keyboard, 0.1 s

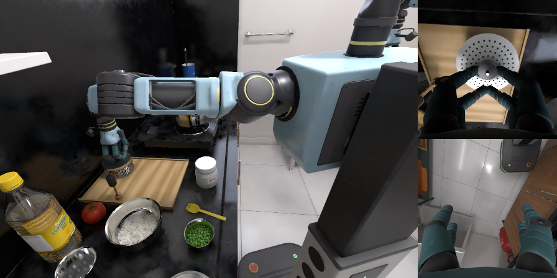R 649 198 791, 0 100 0, -98 0 -22, 112, tips 19 -66 131, 19 66 131, -19 66 131, -19 -66 131. L -381 453 609, 0 100 0, 9 0 100, 25, tips 19 21 130, 19 -21 131, -19 -6 125, -19 4 125. Base. Camera 535, -3 54 84, 100 5 0

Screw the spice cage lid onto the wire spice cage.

L> d1 f4 x15 thumb 0 -2 0 index 0 1 -1 middle 0 1 0 ring 0 -1 0
